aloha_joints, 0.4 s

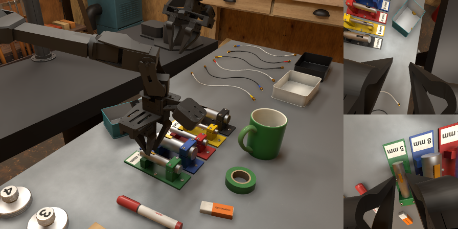R joints 35 45 55 0 80 28, 512 -159 54, 0 -1 -100, -11 99 -1, 19. L joints 42 10 96 23 60 127, 349 115 160, -3 -43 -90, -100 -5 6, 31. Camera 885 -531 476, -55 64 -54, 76 65 1
[0.735, 0.174, 1.669, 0.400, 1.053, 2.209, 0.46, 0.605, 0.786, 0.959, -0.007, 1.403, 0.492, 0.29]

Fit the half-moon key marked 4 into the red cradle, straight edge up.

[0.735, 0.174, 1.670, 0.400, 1.053, 2.209, 0.46, 0.606, 0.783, 0.938, -0.007, 1.428, 0.493, 0.29]
